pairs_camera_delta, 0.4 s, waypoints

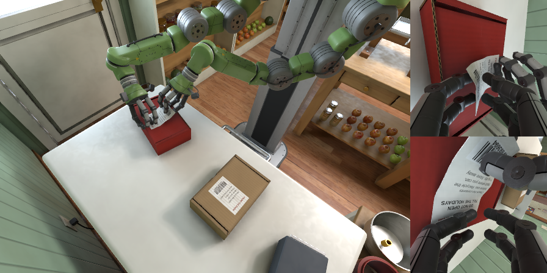R -213 -51 812, 40 91 13, 64 -18 -75, 9, tips 18 -9 144, 18 16 147, -18 16 146, -18 -16 147. L -153 -112 848, -59 72 36, -58 -8 -81, 7, tips 18 12 146, 18 -11 146, -18 -10 145, -18 12 146. Base. Camera 1623, 5 -59 -81

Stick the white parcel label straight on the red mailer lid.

R: position x=+2 y=+5 z=+8 rotation rx=+0.0 ry=+0.1 rz=-0.1 grip=+25 thumb thumb_x=+0 thumb_y=-25 thumb_z=+7 index index_x=+0 index_y=+0 index_z=-1 middle middle_x=+0 middle_y=+0 middle_z=+0 ring ring_x=+0 ring_y=+0 ring_z=+0 | L: position x=+19 y=-4 z=+1 rotation rx=+0.0 ry=+0.0 rz=-0.2 grip=+15 thumb thumb_x=+0 thumb_y=+4 thumb_z=+1 index index_x=+0 index_y=-11 index_z=+0 middle middle_x=+0 middle_y=-7 middle_z=+1 ring ring_x=+0 ring_y=+4 ring_z=+1 | base forward=+0 left=+0 turn_left=+0.0
